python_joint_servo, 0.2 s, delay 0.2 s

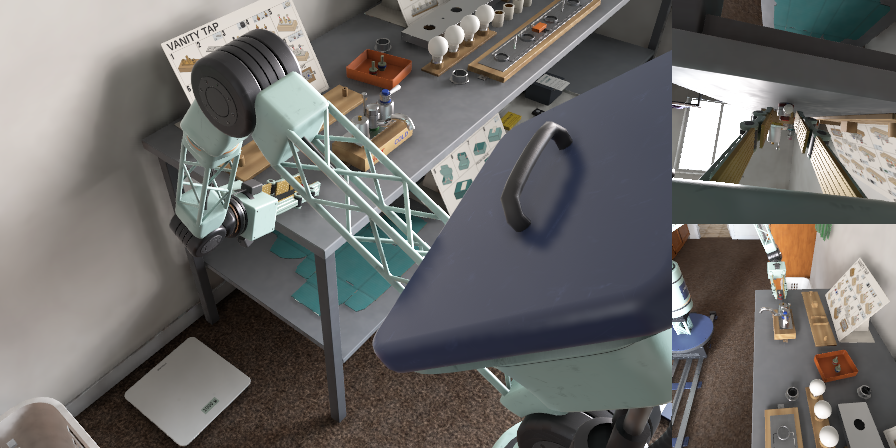R joints -2 57 100 -84 71 156, 848 -297 832, 7 -94 -33, 100 7 0, 44. Torso joints 17. Base. Camera -39 521 1842, 50 -52 -69, -75 -66 -5
arm.servo_j([-0.027, 0.999, 1.741, -1.473, 1.243, 2.720])
arm.gripper.move(0.044)
torso.move(0.017)
base.move(0.000, 0.000, 0.000)

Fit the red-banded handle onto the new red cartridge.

arm.servo_j([0.040, 0.868, 1.747, -1.269, 0.948, 2.483])
